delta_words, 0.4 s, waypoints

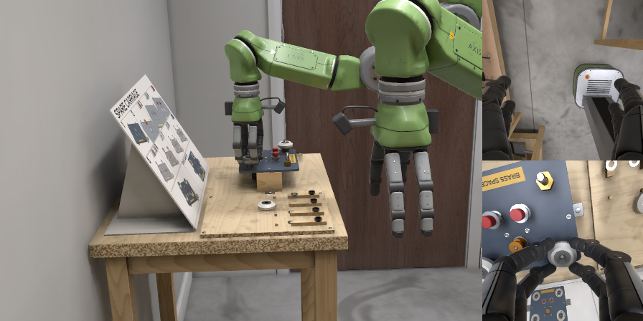R -1 433 1412, 0 100 0, -21 0 -98, 17, tips 19 -17 146, 18 17 146, -18 16 146, -18 -17 146. L 203 326 800, 0 100 0, 1 0 100, 126, tips 18 74 147, 18 -74 147, -18 -74 147, -18 74 147. Base. Camera 1336, -1 30 95, 100 5 0

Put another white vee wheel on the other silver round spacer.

R right 1 up 7 open 12t500493500i500508500m500508500r500492500 L right 0 tipaway 0 B500500500
